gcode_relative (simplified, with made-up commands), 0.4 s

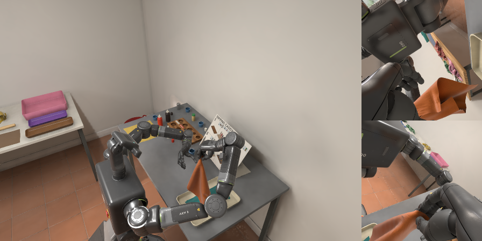R 431 -94 408, -14 19 -97, -56 80 24, 0, tips 15 47 121, 21 57 125, 4 54 124, -13 52 121, -27 54 109. L 446 66 217, 3 -99 -17, 100 3 0, 70, tips 15 -4 124, 21 -89 126, 4 -90 125, -13 -91 122, -28 -92 108. Base. Camera -76 -811 1281, 38 72 -58, 87 -49 -2

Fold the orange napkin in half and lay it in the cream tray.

T1 G91 G1 X-0.7 Y-0.1 Z0.0
T2 G91 G1 X0.0 Y-0.3 Z0.0 A0.0 B0.0 C0.0 S69.7
